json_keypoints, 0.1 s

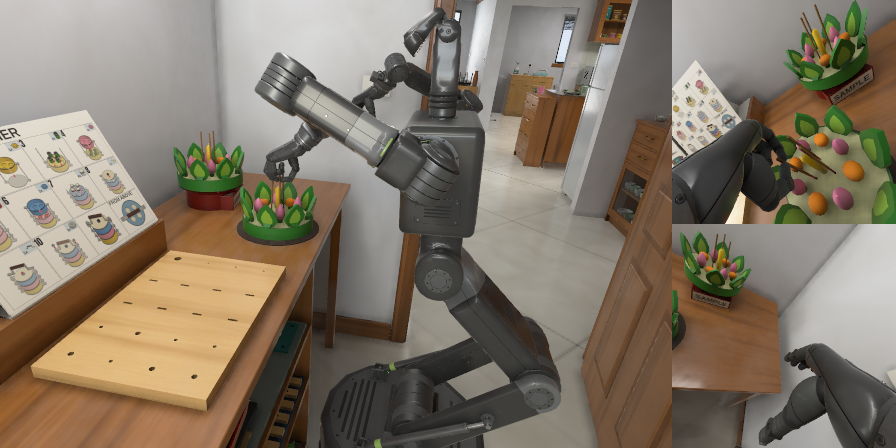R 283 -413 273, 0 0 -100, 93 -37 0, 96, tips 15 -12 123, 21 106 124, 4 106 125, -13 107 122, -28 104 102. L 444 -52 151, 8 3 -100, -96 -26 -8, 0, tips 18 -36 106, 19 -54 108, 6 -45 63, -10 -41 56, -22 -41 51. Base. Camera 25 1026 536, 20 -89 -40, -97 -24 5
{"right": {"points": [282.3, -413.1, 392.7, 228.9, -391.8, 272.5, 336.9, -434.2, 273.0], "thumb": [15.0, -12.1, 123.1], "index": [21.1, 105.7, 124.2], "middle": [4.0, 106.3, 125.3], "ring": [-12.5, 106.7, 121.6], "little": [-28.1, 104.4, 102.2]}, "left": {"points": [434.7, -56.1, 270.2, 434.3, -54.9, 149.7, 453.5, -49.7, 151.4], "thumb": [17.8, -36.3, 106.3], "index": [19.1, -53.8, 108.2], "middle": [6.4, -44.9, 63.1], "ring": [-10.2, -41.3, 56.0], "little": [-21.7, -41.2, 50.9]}, "base": [0.0, 0.0, 0.000]}

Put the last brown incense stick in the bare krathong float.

{"right": {"points": [282.2, -412.9, 392.8, 228.9, -391.7, 272.5, 336.9, -434.1, 273.0]}, "left": {"points": [434.8, -56.1, 270.2, 433.9, -55.0, 149.8, 454.1, -49.6, 151.5], "thumb": [17.8, -33.8, 105.8], "index": [19.0, -56.2, 107.7], "middle": [6.4, -45.0, 63.2], "ring": [-10.3, -41.0, 56.1], "little": [-21.2, -41.2, 50.9]}, "base": [0.1, -0.1, 0.000]}
